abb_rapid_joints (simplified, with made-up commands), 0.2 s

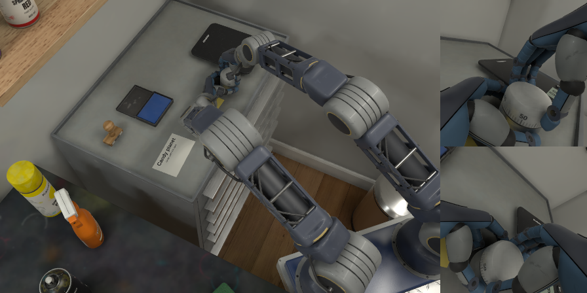R joints -37 52 -25 63 24 32 -4, 848 169 54, -1 1 -100, 96 28 -1, 56, tips 11 4 104, 18 73 105, 4 73 105, -11 67 102. L joints 34 56 20 90 97 46 -69, 845 172 22, 22 -91 -35, -97 -24 1, 56, tips 12 -7 104, 20 -75 106, 5 -75 105, -8 -36 47. Torso joints 460. Camera 75 452 974, 50 -16 -85, -31 -95 0
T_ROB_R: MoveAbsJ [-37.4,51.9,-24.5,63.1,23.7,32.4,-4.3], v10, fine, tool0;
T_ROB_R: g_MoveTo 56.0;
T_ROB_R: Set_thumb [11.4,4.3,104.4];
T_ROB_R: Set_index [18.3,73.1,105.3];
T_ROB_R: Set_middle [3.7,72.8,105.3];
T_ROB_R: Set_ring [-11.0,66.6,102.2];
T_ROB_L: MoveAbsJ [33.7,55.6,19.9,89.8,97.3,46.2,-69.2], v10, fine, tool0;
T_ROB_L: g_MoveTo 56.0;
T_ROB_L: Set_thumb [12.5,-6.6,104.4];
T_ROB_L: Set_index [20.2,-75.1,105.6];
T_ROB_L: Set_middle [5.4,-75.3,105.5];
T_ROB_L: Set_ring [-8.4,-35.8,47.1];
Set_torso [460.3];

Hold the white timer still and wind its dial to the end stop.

T_ROB_R: MoveAbsJ [-48.2,58.7,-43.8,58.0,20.9,41.5,27.7], v400, fine, tool0;
T_ROB_R: g_MoveTo 40.7;
T_ROB_R: Set_thumb [16.0,32.3,100.4];
T_ROB_R: Set_index [17.3,58.0,103.8];
T_ROB_R: Set_middle [3.7,62.7,104.2];
T_ROB_R: Set_ring [-10.0,63.6,101.7];
T_ROB_L: MoveAbsJ [33.8,55.5,19.9,90.1,97.8,46.1,-69.7], v10, fine, tool0;
T_ROB_L: g_MoveTo 40.4;
T_ROB_L: Set_thumb [16.0,-45.2,94.4];
T_ROB_L: Set_index [18.2,-53.6,103.5];
T_ROB_L: Set_middle [4.4,-53.8,100.9];
T_ROB_L: Set_ring [-8.4,-35.0,47.4];
